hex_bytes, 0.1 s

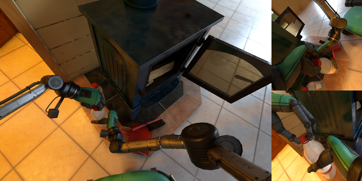R -145 636 219, -80 44 40, 42 -7 91, 96, tips 15 -11 123, 21 101 125, 3 104 125, -13 102 122, -28 100 104. L -146 553 210, 1 100 -2, -100 0 -5, 24, tips 11 -25 124, 21 -62 125, 5 -67 126, -12 -57 121, -28 -61 110. Camera 979, 7 87 49, 100 -8 0

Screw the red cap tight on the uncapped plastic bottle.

7FD7EC76280080080001680080080080080080080080080080080080080080080079685687B800808788E82800800800800800800800800800800800800800800800
